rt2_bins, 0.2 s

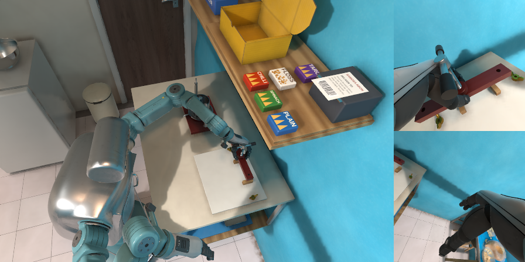R 472 -276 345, 0 0 -100, 100 0 0, 96, tips 15 -12 123, 21 106 124, 4 106 125. L 672 206 108, 12 -33 -94, -94 -35 0, 27, tips 15 -26 124, 24 -68 125, 7 -68 125. Base. Camera 503 -443 1144, -4 61 -80, 100 7 1

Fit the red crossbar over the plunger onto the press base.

0 128 128 128 128 128 128 0 128 128 128 128 128 128 128 128 128 115 148 146 130 128 128 225 128 128 128 128 128 128 128 128 128 128 128 128
